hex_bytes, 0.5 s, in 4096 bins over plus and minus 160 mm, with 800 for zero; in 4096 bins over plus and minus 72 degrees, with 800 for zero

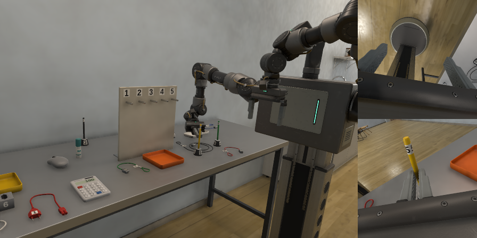R 137 396 1341, 19 24 -95, -98 0 -19, 8. L 337 199 947, 0 100 0, -68 0 73, 110. Base. Camera 503, 2 23 97, 100 -7 0

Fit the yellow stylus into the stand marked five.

736805832800800800FFF800800800800800800000800800800
